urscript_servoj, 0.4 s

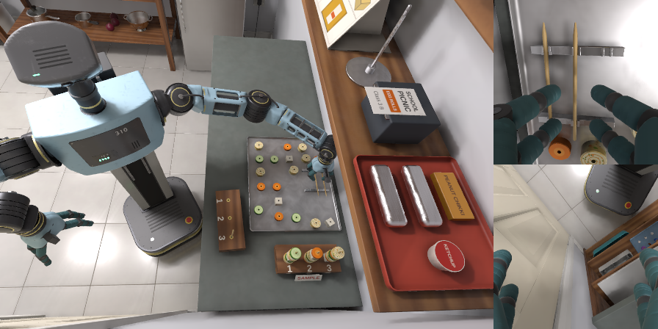R joints 143 70 -117 139 -61 93 133, 302 -219 274, 0 0 -100, -39 92 0, 112, tips 19 -66 131, 19 66 131, -19 66 131, -19 -66 131. L joints 55 70 -54 47 -104 79 -145, 448 667 70, 6 10 -99, -49 -86 -12, 26, tips 19 21 131, 19 -21 131, -19 -21 131, -19 21 131. Torso joints 738. Base. Camera 671 76 1027, -38 31 -87, 52 85 8
servoj([2.4954, 1.2180, -2.0354, 2.4182, -1.0645, 1.6291, 2.3129]) # right
rq_move(0) # right
set_thumb([0.019, -0.066, 0.131]) # right
set_index([0.019, 0.066, 0.131]) # right
set_middle([-0.019, 0.066, 0.131]) # right
set_ring([-0.019, -0.066, 0.131]) # right
servoj([0.9630, 1.2202, -0.9382, 0.8169, -1.8168, 1.3744, -2.5383]) # left
rq_move(196) # left
set_thumb([0.019, 0.021, 0.131]) # left
set_index([0.019, -0.021, 0.131]) # left
set_middle([-0.019, -0.021, 0.131]) # left
set_ring([-0.019, 0.021, 0.131]) # left
set_torso([0.738])
set_base([0.000, 0.000, 0.0000])

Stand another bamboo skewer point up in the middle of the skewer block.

servoj([2.4967, 1.2201, -2.0348, 2.4205, -1.0640, 1.6300, 2.3138]) # right
servoj([0.9418, 1.1167, -0.9500, 0.6424, -1.8201, 1.2816, -2.6165]) # left
rq_move(232) # left
set_thumb([0.019, 0.012, 0.131]) # left
set_index([0.019, -0.013, 0.131]) # left
set_middle([-0.019, -0.013, 0.131]) # left
set_ring([-0.019, 0.013, 0.131]) # left
set_base([0.000, 0.000, -0.0002])
